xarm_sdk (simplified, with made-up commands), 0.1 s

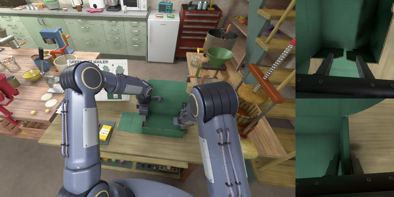R 545 -106 24, 47 -8 -88, 11 -98 15, 25. L 514 128 86, 1 0 -100, -100 -8 -1, 53. Base. Head 11 47. Camera 49 16 741, 67 14 -73, 20 -98 0
right.set_servo_cartesian([545.1, -106.5, 23.9, 170.2, -26.9, 11.1])
right.set_gripper_position(194)
left.set_servo_cartesian([513.9, 128.0, 86.4, -179.6, 0.1, -85.1])
left.set_gripper_position(410)
base.move(0.0, 0.0, 0.0)
head.move(11.5, 46.5)

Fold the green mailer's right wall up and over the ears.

right.set_servo_cartesian([541.4, -110.4, 16.9, 169.2, -26.5, 11.0])
left.set_servo_cartesian([512.6, 128.7, 82.0, -179.9, 0.1, -85.1])
left.set_gripper_position(415)
base.move(-0.1, 0.1, 0.0)
